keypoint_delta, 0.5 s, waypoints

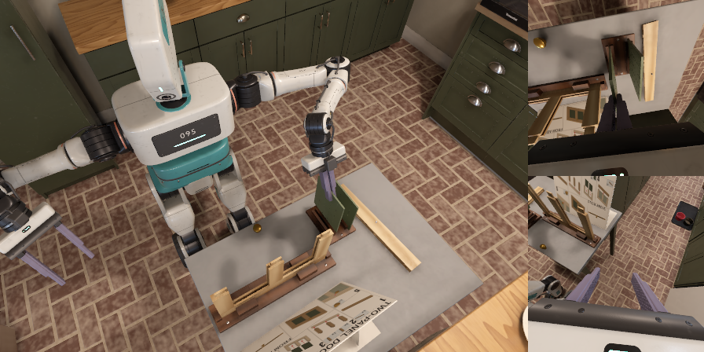R -488 819 285, 44 84 -32, -62 2 -79, 74. L 197 939 554, 24 90 -37, 88 -3 48, 4. Base. Camera 1171, -2 83 56, 100 2 0

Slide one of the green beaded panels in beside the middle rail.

R500500500 L543358427468487454471492480 B500500500
